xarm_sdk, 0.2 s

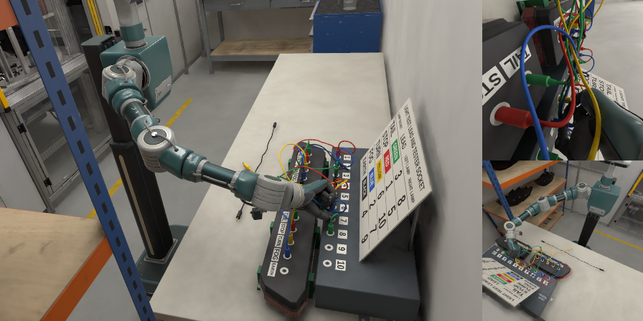R 755 -378 104, 77 -4 -63, 8 100 3, 0, tips 16 36 106, 18 58 108, 6 45 62, -10 44 56, -22 42 51. Base. Camera 780 -1138 788, -28 79 -55, 96 27 -10
arm.set_servo_cartesian([755.2, -378.4, 103.8, 177.0, 50.5, 173.0])
arm.set_gripper_position(3)
arm.move_thumb(16.1, 36.0, 105.7)
arm.move_index(18.3, 57.8, 108.0)
arm.move_middle(6.4, 44.9, 62.2)
arm.move_ring(-10.5, 43.5, 56.3)
arm.move_little(-21.8, 41.5, 51.2)
base.move(0.0, 0.0, 0.0)

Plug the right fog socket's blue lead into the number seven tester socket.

arm.set_servo_cartesian([754.3, -378.4, 93.1, 177.4, 50.1, 173.5])
arm.set_gripper_position(4)
arm.move_thumb(19.7, 53.2, 95.4)
arm.move_index(21.8, 41.1, 97.3)
arm.move_middle(6.3, 45.0, 63.1)
arm.move_ring(-10.6, 43.7, 56.2)
arm.move_little(-21.3, 41.5, 51.2)
base.move(0.0, 0.1, 0.0)
